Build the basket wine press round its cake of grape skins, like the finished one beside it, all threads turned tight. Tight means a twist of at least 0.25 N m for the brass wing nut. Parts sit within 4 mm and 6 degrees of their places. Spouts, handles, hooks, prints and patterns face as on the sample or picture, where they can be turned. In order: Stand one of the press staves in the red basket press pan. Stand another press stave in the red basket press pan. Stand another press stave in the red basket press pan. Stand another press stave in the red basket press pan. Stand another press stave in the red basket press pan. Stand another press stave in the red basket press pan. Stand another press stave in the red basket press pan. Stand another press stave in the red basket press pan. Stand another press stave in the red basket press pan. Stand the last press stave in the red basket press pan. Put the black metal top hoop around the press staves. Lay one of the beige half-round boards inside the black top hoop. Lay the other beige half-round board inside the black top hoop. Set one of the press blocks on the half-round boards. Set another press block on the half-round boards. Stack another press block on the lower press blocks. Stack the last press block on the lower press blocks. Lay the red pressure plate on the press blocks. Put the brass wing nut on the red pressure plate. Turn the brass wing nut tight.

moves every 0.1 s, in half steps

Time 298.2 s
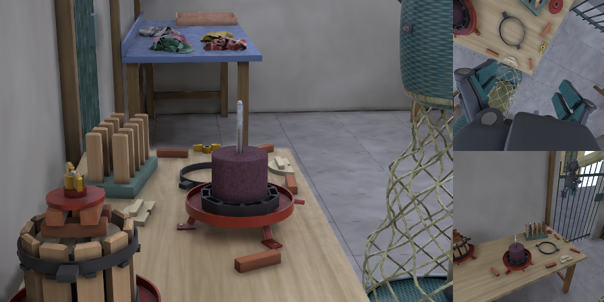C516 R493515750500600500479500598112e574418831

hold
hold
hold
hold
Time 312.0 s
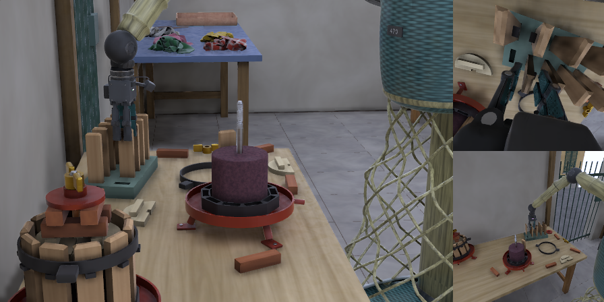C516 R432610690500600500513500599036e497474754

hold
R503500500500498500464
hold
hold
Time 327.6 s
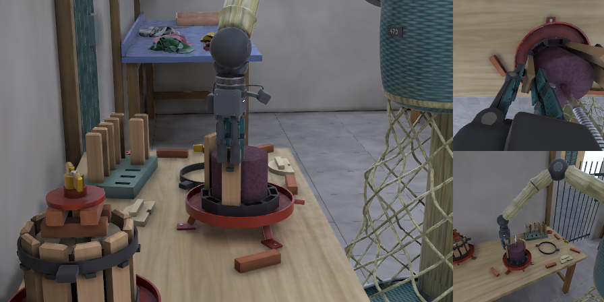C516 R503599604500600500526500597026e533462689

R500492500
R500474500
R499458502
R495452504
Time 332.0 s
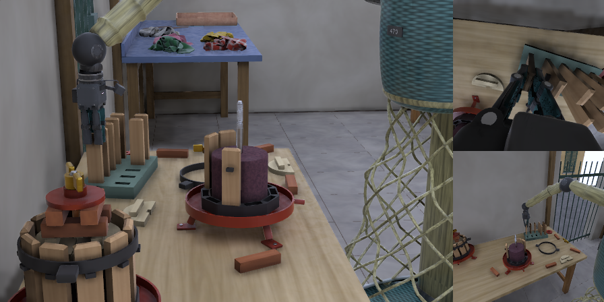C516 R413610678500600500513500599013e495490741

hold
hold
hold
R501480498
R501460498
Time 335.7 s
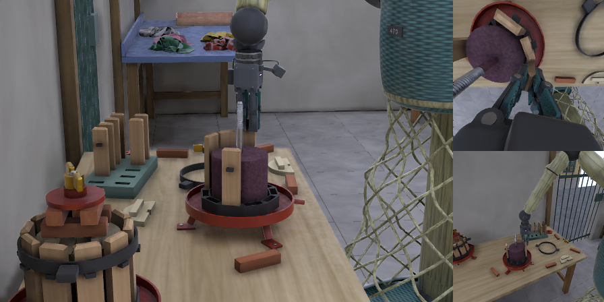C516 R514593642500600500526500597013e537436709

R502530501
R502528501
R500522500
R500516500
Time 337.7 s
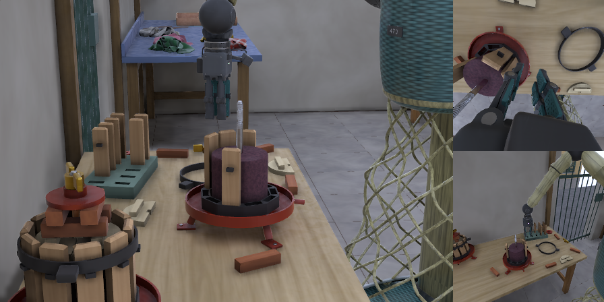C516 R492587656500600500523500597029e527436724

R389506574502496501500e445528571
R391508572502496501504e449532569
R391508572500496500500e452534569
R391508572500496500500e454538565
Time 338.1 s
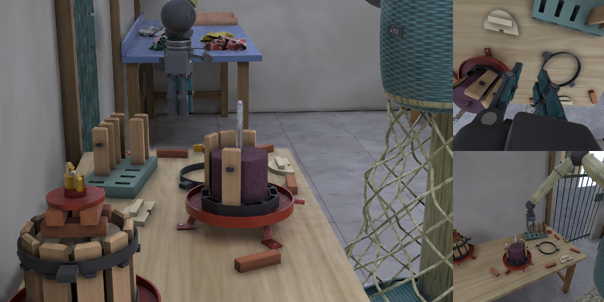C516 R468589672501600500520500598033e515443740

R389508574500494503500e457540565
R391508572500494503500
R392508571500496500500
R389508571500496500503
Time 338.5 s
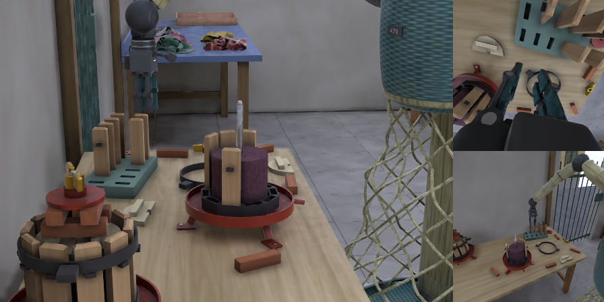C516 R444590688501600500516500599033e506453754

R388510573500496503500e464554551
R395514570500496503500e468558546
R401518568e470560535
R419522553
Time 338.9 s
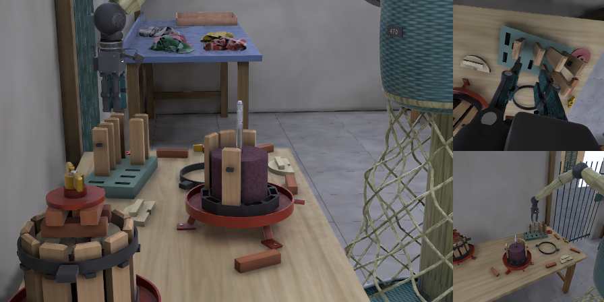C516 R421594703501600500514500599036e499466764

R445524533500498503500
R474522513
R492508501
hold
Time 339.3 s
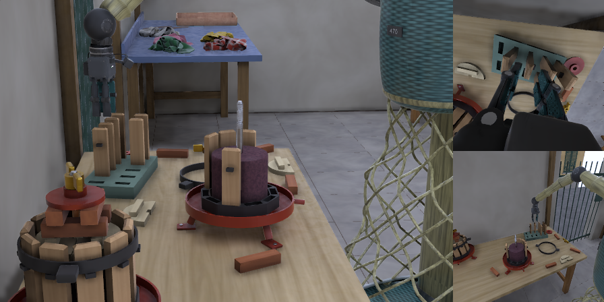C516 R416597706500600500513500599036e496472765

R504498498500500500500
hold
hold
hold
hold
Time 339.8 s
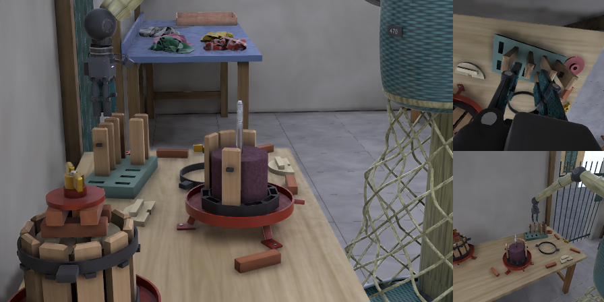C516 R416597706500600500513500599036e496472765

R502498497
hold
hold
hold
R499518502
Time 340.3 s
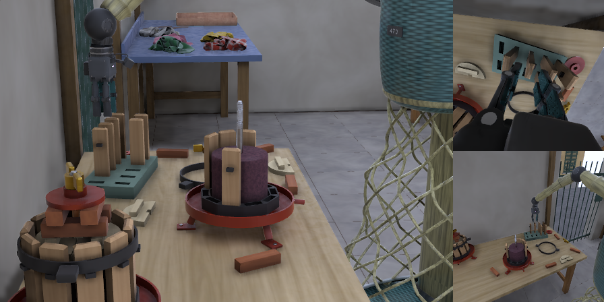C516 R416597706500600500513500599036e497472765

R498536503
R498548503
R497546500
R501538498
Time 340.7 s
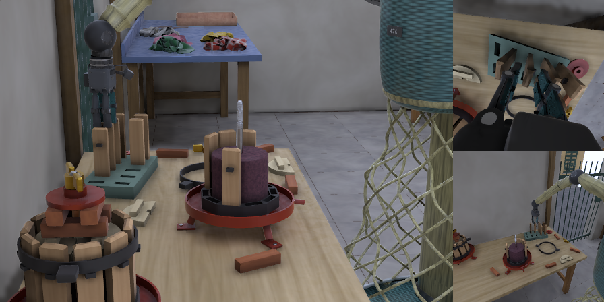C516 R416607706500600500513500599036e495478763

R501526498
R503514500e496512502
Re498506506
hold
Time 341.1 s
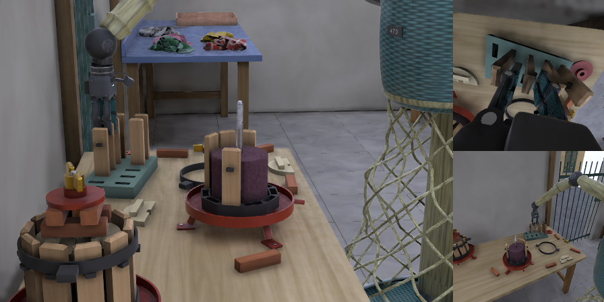C516 R416611706500600500513500599036e494481763

R500498500500500500464
hold
hold
hold
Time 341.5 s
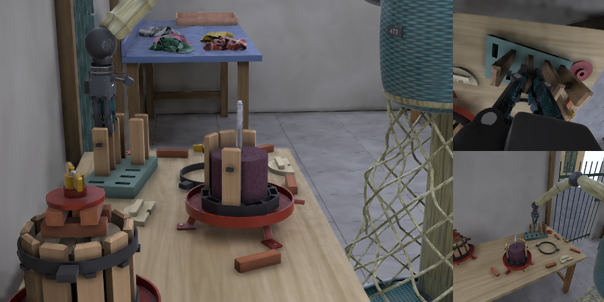C516 R416610706500600500513500599013e494481763

hold
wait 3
R502500501
hold
hold
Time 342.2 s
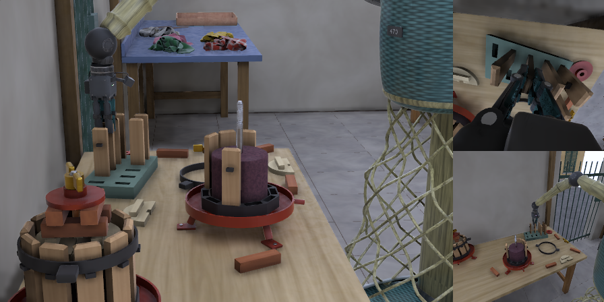C516 R416610706500600500513500599013e494481763

R500500500
hold
R500496500
R500482500
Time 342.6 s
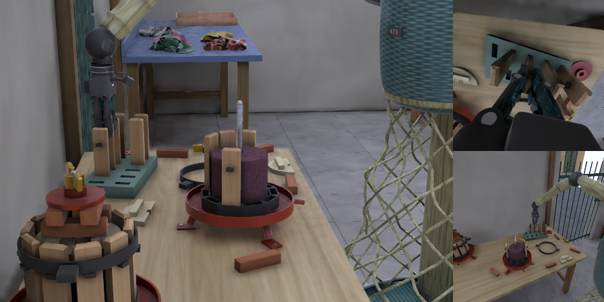C516 R416610707500600500513500599013e494481763

R501460498
R501434498500496500500
R503412500500492500500
R501392498500482500500e519442525
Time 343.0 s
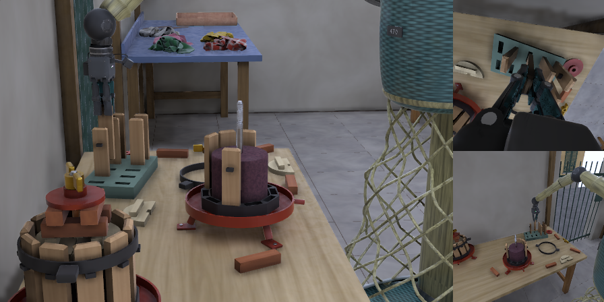C516 R416595707500600500509500600013e496472765

R501382498500474500500e520442531
R502382497501470498500e521448529
R505390493501468498500e520456524
R511410478500470500500e518464510
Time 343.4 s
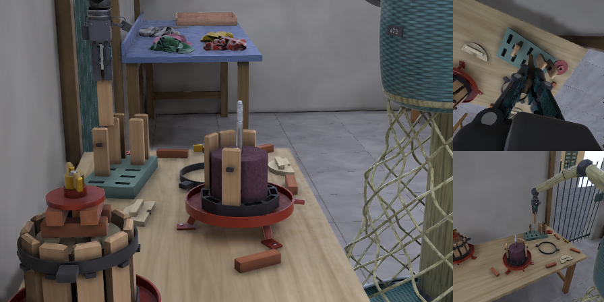C516 R416570705500600500486500599013e501460772

R519434459500472500500e513472495
R529464437502470501500e507484476
R536486420500466500500
R544504406500460500500
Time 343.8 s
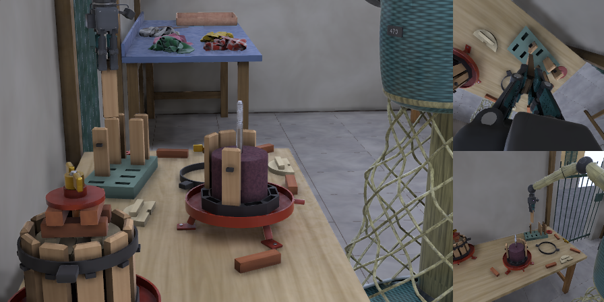C516 R423564691500600500462500593013e503456768

R548512397500454500500
R550518394500452500500e496518443
R551518392500452500500e495522448
R554518396500452500500
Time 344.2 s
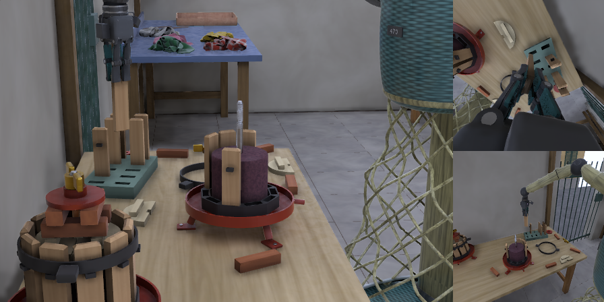C516 R434568668500600501432499573013e503459755

R558518399498452499500
R569516405498452499500
R579516411499452502500e505506457
R590516421499452502500e508502464
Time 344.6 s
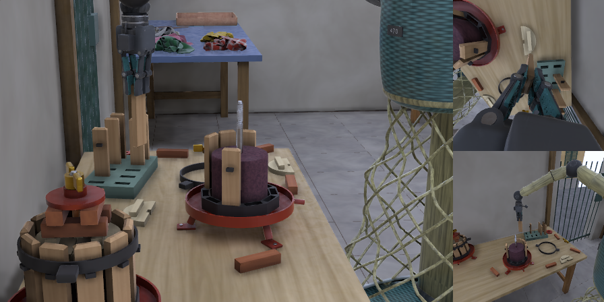C516 R449572648499600500410499544013e504462743

R594516429498456499500e510500465
R597516431498458499500e512498462
R600518431500460500500e513498458
R601520429500462500500e513502453
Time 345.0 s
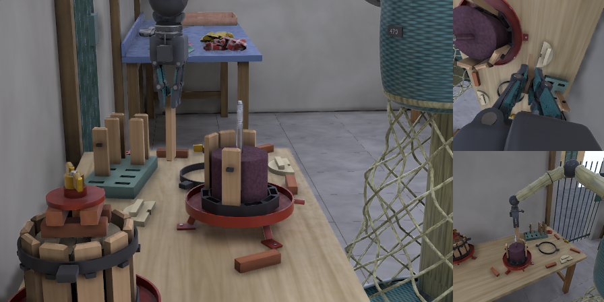C516 R471576633499600500401499514013e506461735

R597520431500466500500e516504450
R583528444500474500500e513510453
R565536456498482499500
R537542475500488497500
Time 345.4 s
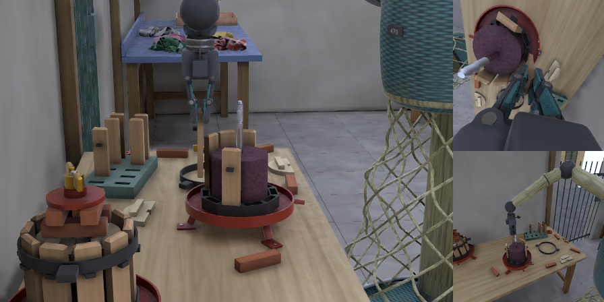C516 R487583622500600500400500496013e509463725

R512540494
R500522500
hold
hold
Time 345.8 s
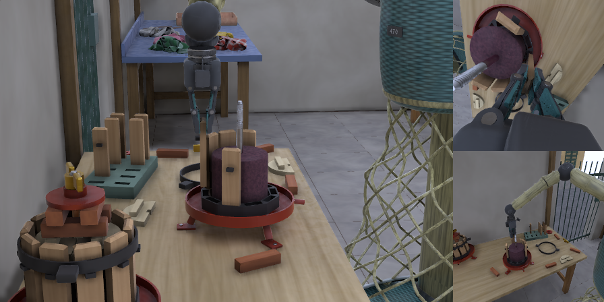C516 R488587622500600500400500495013e509466722

hold
R505512496
R509526494502498501500
R508534496
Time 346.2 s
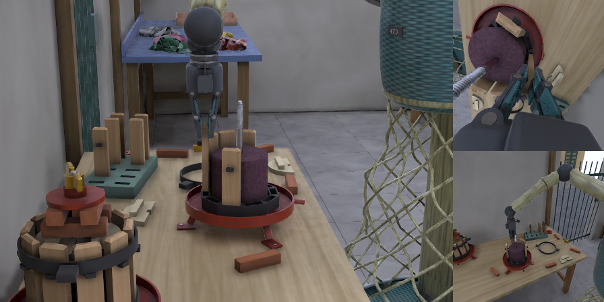C516 R489591621500600501400500494013e509467721

R502532497499500502500
R501532498
R500530500e492522497
R500524500e492520497
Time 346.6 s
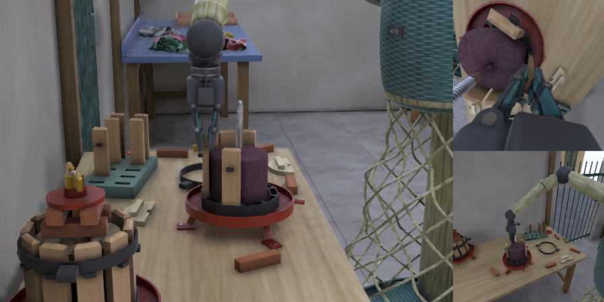C516 R489597621499600500400499494013e508471719

R500516500
R500506500
hold
hold
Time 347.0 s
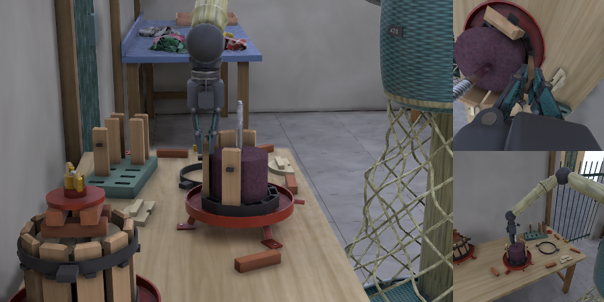C516 R489599621499600500400499494013e508472718

R500502500500500500513
hold
hold
hold
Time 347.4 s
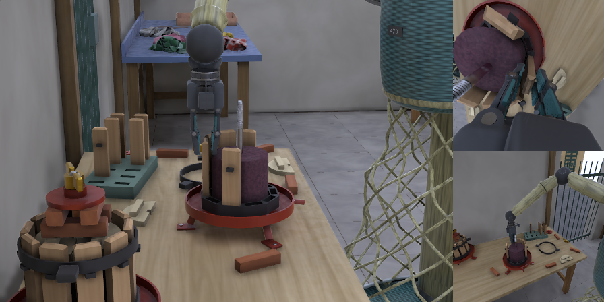C516 R489599621499600500400499494026e508473718

R500496500
R500476500
R500456500
R495448507500498500500
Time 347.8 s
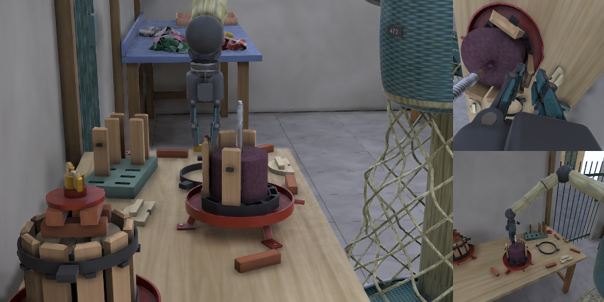C516 R489593621499600500400499494026e509469719

R487454518501494498500
R460468543501486498500e482492551
R436482567500476500503e469504571
R420496586500466500500e465514585
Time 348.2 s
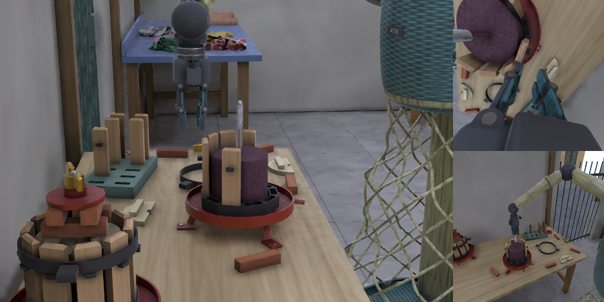C516 R479587632499600500402499480029e505467730

R413502593500460500503e465520588
R413506596500456500500e467524589
R418506596500452500500e470528589
R424508601502450501500e476526590
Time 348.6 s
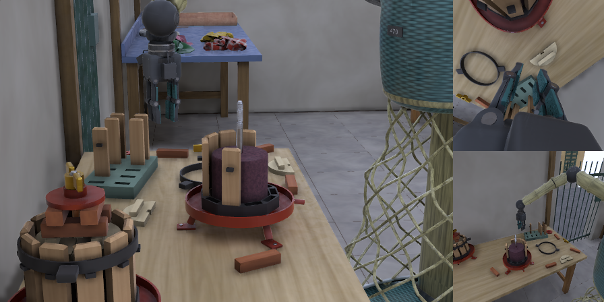C516 R460588652500600500415500448032e498472749

R431508605502448501504e480524591
R441508608502448501500e485520595
R446508611500448500500e490518598
R454508614500448500500e494518599
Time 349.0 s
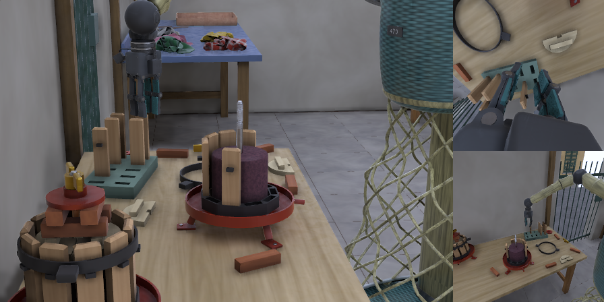C516 R447590676500600499441499419036e495477770

R460508619502448501500e499518602
R468508622502452501500e504518603
R470510623500456500500
R473514618501462498500
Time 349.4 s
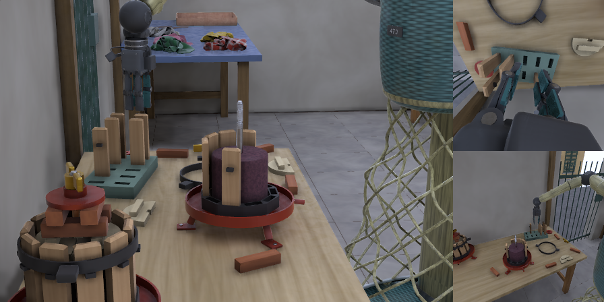C516 R440592703500600499472499404036e496480793

R476520608503468500500e513520582
R483526576502478501500
R491526548500488500500
R496516519
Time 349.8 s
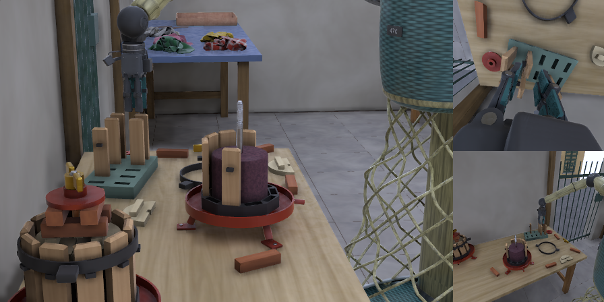C516 R436597718500600499486499401036e497485806

hold
hold
hold
R503518500
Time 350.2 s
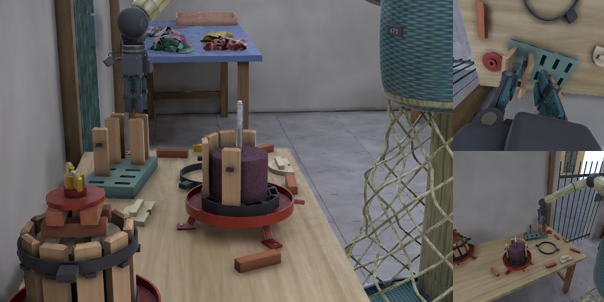C516 R436598718500600500486500401036e497485806

R504536498502500501500
R504546498
R501544498
R500538500
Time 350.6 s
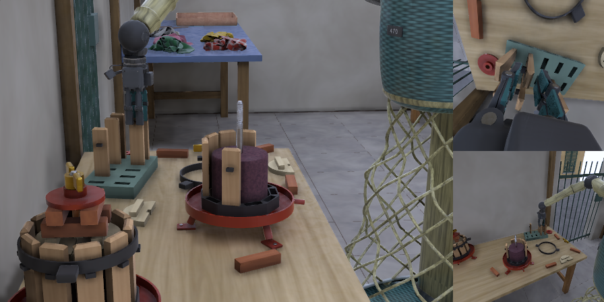C516 R437608718500600500486500401036e496488804

R502528501e495520497
R501514498500500500500
hold
hold
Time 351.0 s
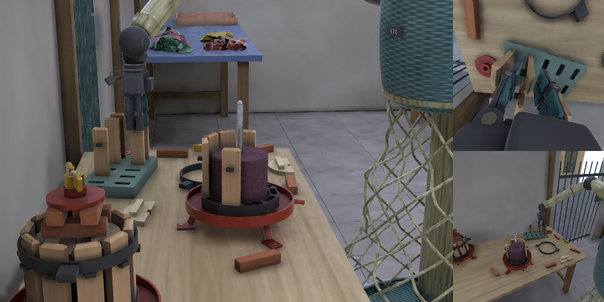C516 R437610718500600500486500401036e495491803

R502498501500500500464
hold
hold
hold
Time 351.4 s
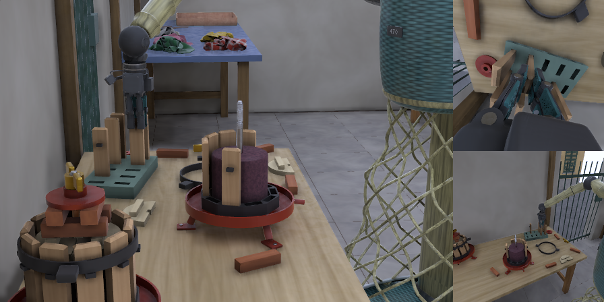C516 R437610718500600500486500401013e495491803

hold
hold
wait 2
R501480498
R501460498
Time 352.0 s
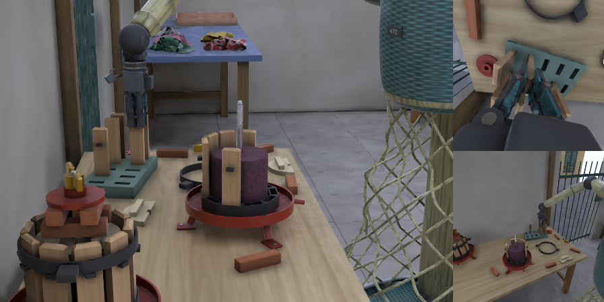C516 R437608718500600500486500401013e496490804

R504446498
R514446498
R541452497500504500500e515472528
R573460497500508500500e519468535
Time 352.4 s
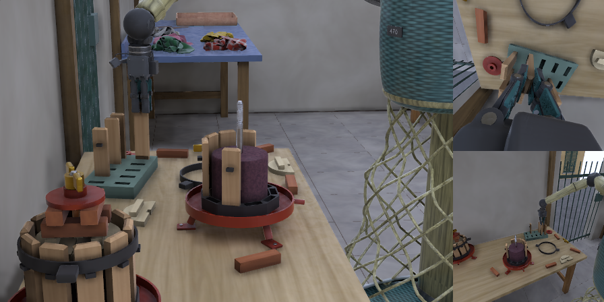C516 R443597717499600500484500401013e498484807

R602466498500510500500e522464538
R617472497501512498500e524464536
R626476495500514497500e523466533
R627480496500516497500e522468528
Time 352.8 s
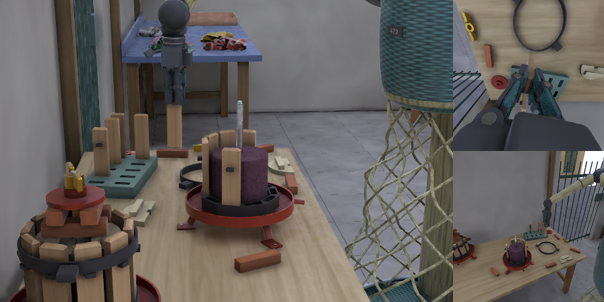C516 R468592717499600500475500403013e503476816

R626482498501518498500e519470521
R627482496501520498500e517472517
R622482490500518497500e514472508
R612482483500518497500e509472494
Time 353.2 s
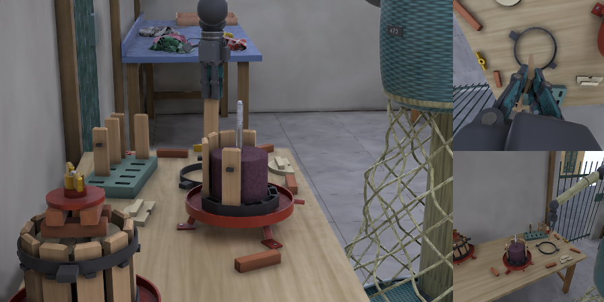C516 R494588716499600500462500408013e507469819

R600482472501518498500e502472477
R590480458501516498500e495472458
R580482441500516497500e490470437
R568482431498516499500e488470423
